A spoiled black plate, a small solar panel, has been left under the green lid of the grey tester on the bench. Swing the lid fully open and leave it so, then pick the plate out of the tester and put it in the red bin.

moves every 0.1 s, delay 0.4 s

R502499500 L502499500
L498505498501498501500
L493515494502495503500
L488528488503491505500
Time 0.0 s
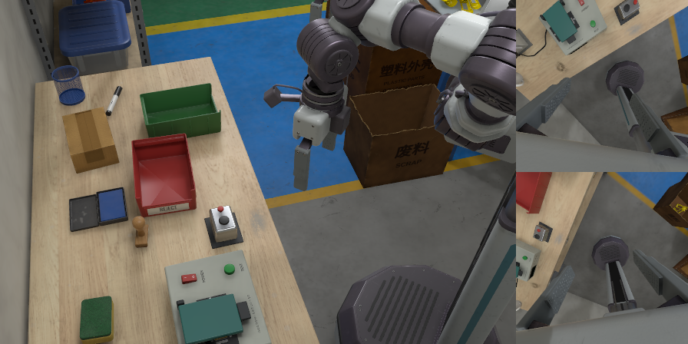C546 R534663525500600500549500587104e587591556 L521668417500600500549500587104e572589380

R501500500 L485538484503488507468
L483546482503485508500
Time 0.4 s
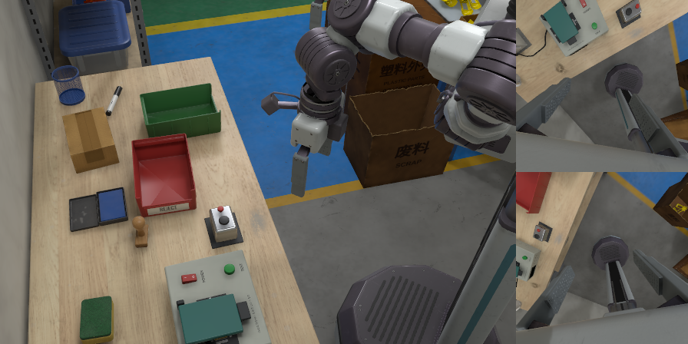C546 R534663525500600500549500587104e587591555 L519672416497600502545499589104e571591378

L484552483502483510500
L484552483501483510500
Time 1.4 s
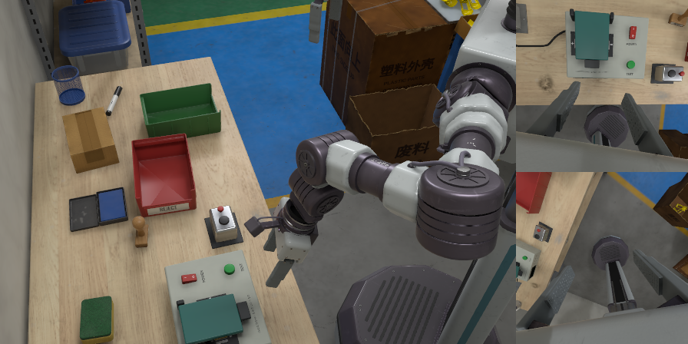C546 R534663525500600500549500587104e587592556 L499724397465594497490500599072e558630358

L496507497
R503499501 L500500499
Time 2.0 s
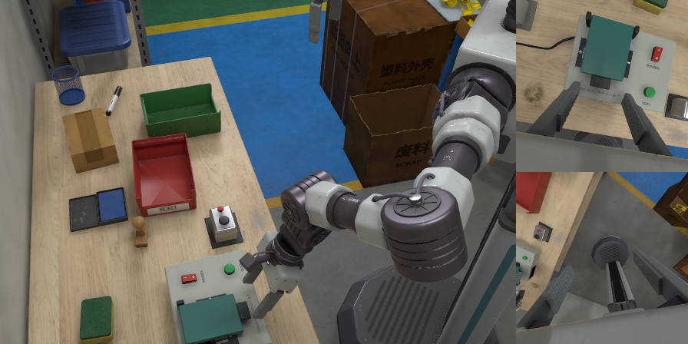C546 R534663525500600500549500587104e587591556 L492738392457590488475501597072e552639358

hold
L502498501
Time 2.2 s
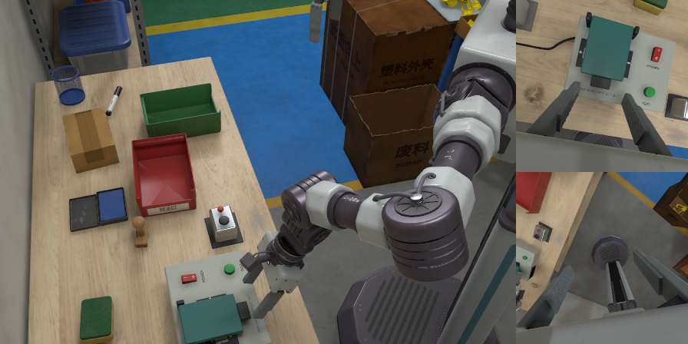C546 R534663525500600500549500587104e587591556 L492737392457589488475501597072e552639358

hold
hold
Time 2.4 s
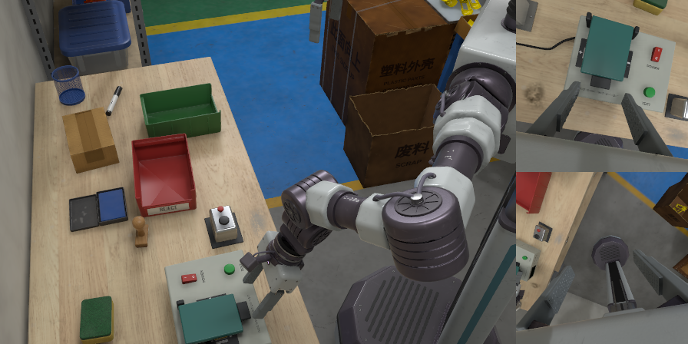C546 R534663525500600500549500587104e587591556 L492737392457589488475501597072e552639358

hold
L498506498500500500480
L496514496
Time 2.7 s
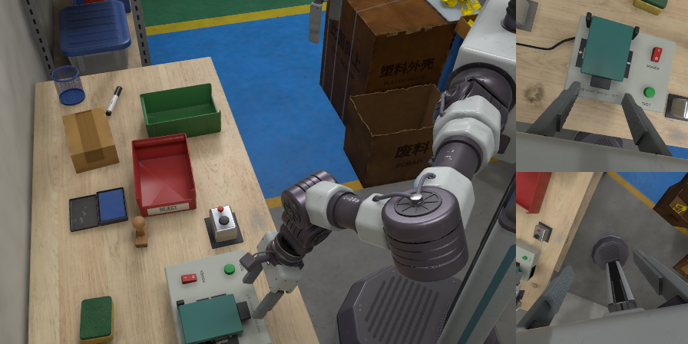C546 R534663525500600500549500587104e587591556 L492737392457590488475501597072e552639358

L494519496
L493519497
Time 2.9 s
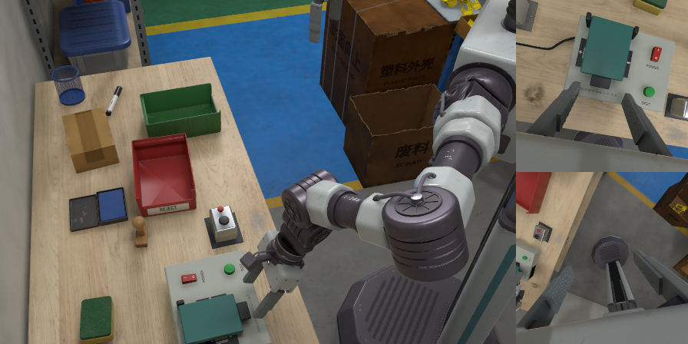C546 R534663525500600500549500587104e587591556 L492737392457589488475501597072e552639358

L493516498
L496512498
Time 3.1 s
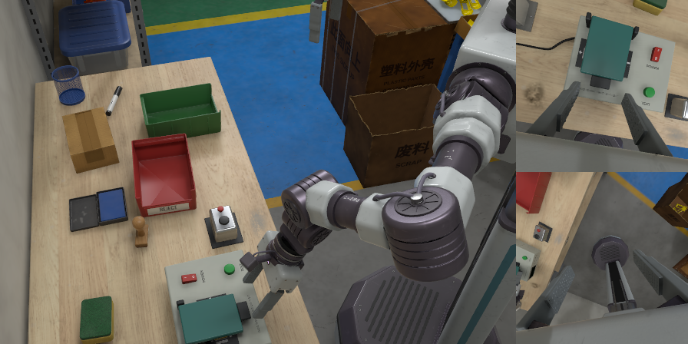C546 R534663525500600500549500587104e587591556 L492738392457589488475501597071e552639358

L499506499
hold
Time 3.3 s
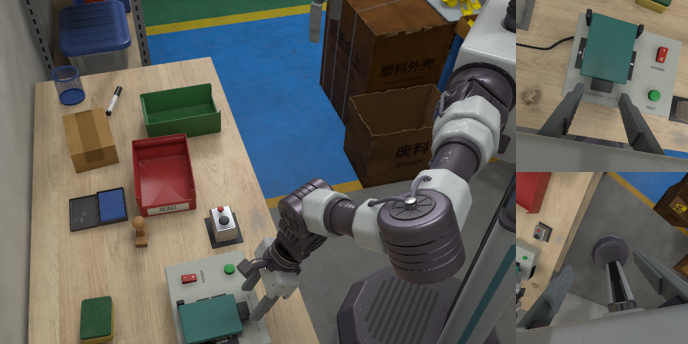C546 R534663525500600500549500587104e587591556 L491742391457590488475501597055e551642358

hold
L501498501500500500485
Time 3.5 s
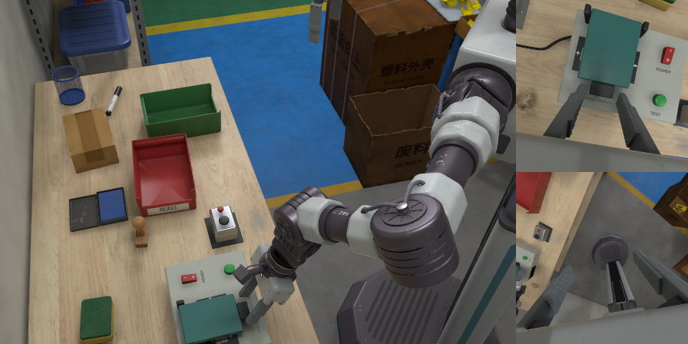C546 R534663525500600500549500587104e587591556 L489746390457590488475501597052e549644359

hold
hold
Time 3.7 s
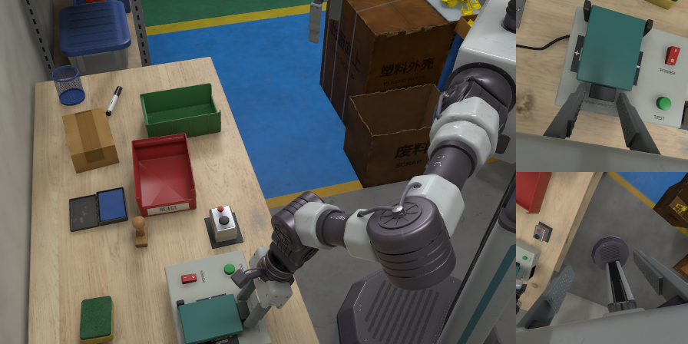C546 R534663525500600500549500587104e587591556 L488748390457590488475501597052e549645359

hold
L501498501
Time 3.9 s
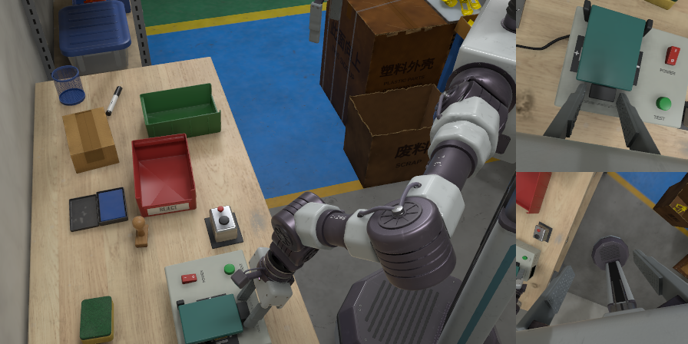C546 R534663525500600500549500587104e587591556 L488748390457590488475501597052e549645359

L501490500500500501500
L499480500500500502495
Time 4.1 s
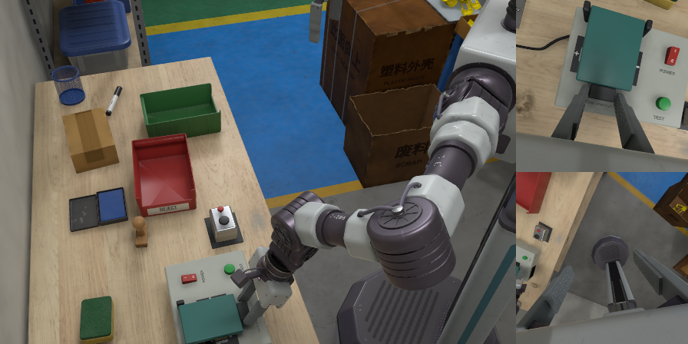C546 R534663525500600500549500587104e587591556 L488747390457590488475501597040e549645359

L496469499500500503500
L491463498499500504500
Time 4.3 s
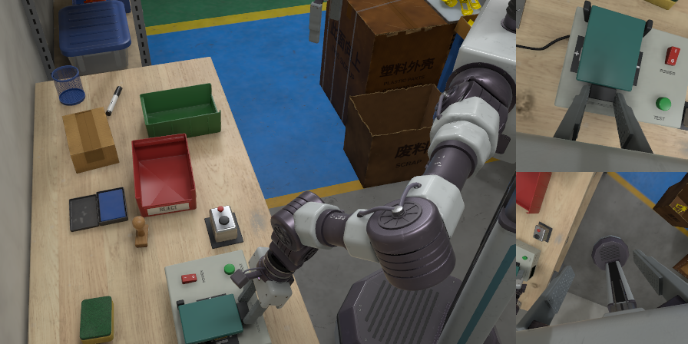C546 R534663525500600500549500587104e587591556 L488747390457590488475501597040e549645359

L485459496498501505500
L480460494497501505500
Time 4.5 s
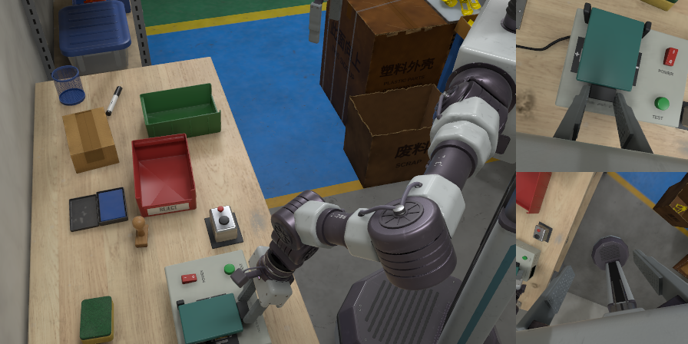C546 R534663525500600500549500587104e587591556 L488746390457590488475501597040e549645359

L474463493498501505500
L470467492498501505500
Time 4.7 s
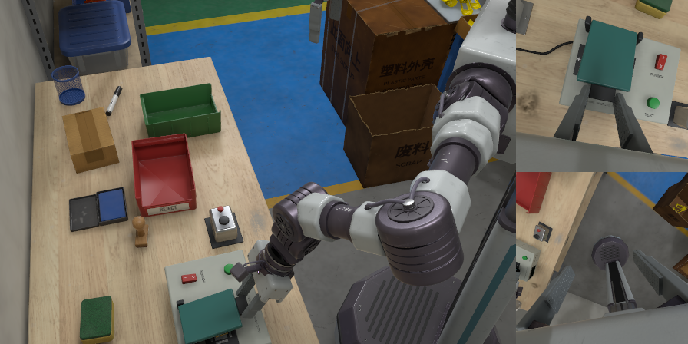C546 R534663525500600500549500587104e587591556 L487739390456589489474500597040e551641358

L466472491497501504500
L463477490497501504500
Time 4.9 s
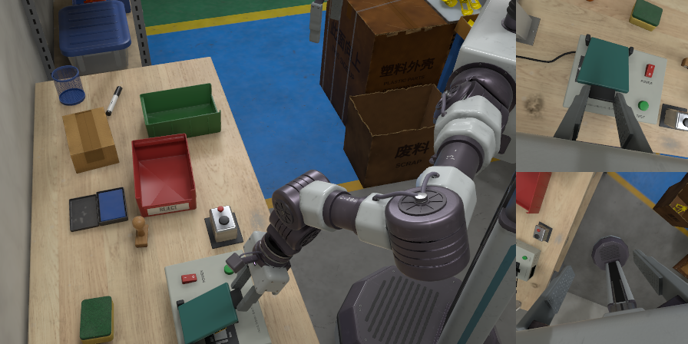C546 R534663525500600500549500587104e587591556 L484732389454588488474500597040e552638358

L461483490498501504500
L460488490499500505500
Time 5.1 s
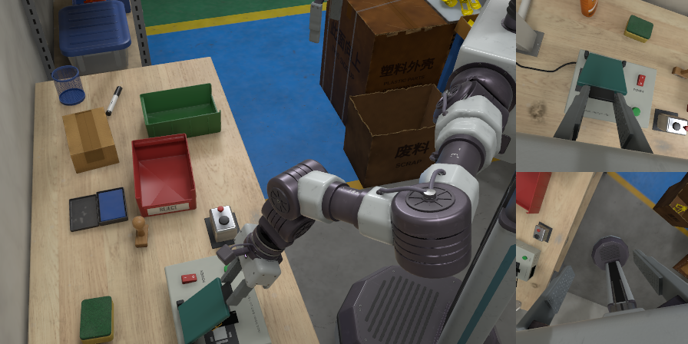C546 R534663525500600500549500587104e587591556 L479725388451586487474500597040e553637358

L463493490499499505500
L467497491498499504506
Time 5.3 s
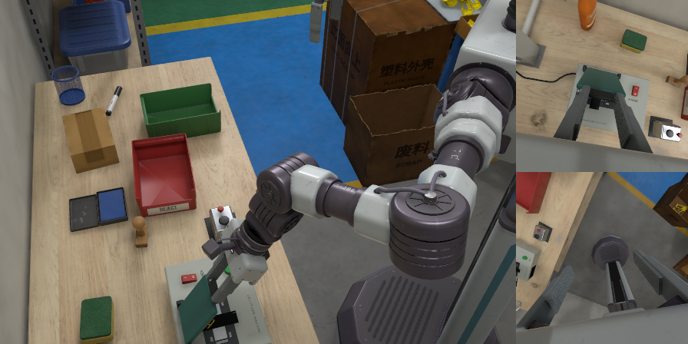C546 R534663525500600500549500587104e587591556 L472719386449585486474501597040e552638358

L475500493499500503505
L483501496499500503500
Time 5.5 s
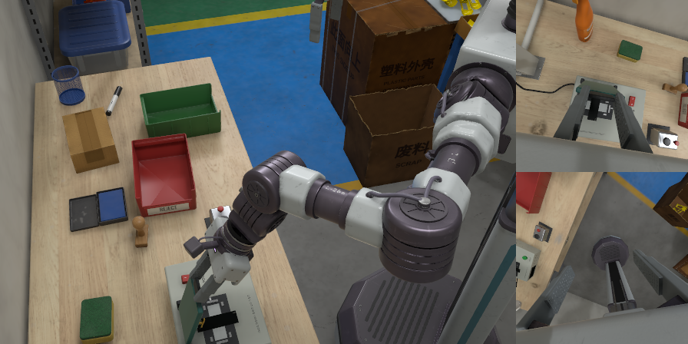C546 R534663525500600500549500587104e587591556 L464716383447584486476501597040e550641359

L492500498
hold
